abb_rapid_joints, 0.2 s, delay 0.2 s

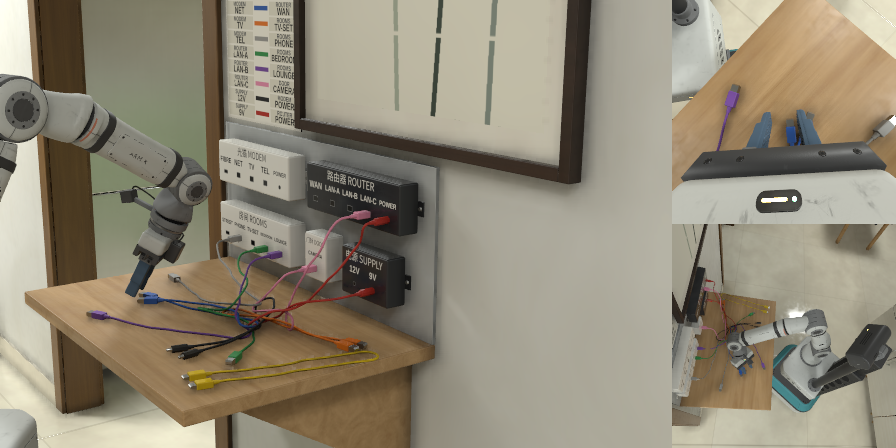R joints -50 21 100 23 77 -135, 286 404 37, -46 4 -88, 7 100 1, 36. Torso joints 264. Base. Camera 754 -1305 564, -6 97 -23, 100 6 0
MoveAbsJ [-50.1,21.0,100.3,23.1,76.7,-134.9], vmax, fine, tool0;
g_MoveTo 35.7;
Set_torso [263.8];
Set_base [0.0,0.0,0.0];

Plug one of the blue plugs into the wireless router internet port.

MoveAbsJ [-50.8,22.0,100.7,23.5,75.2,-134.9], vmax, fine, tool0;
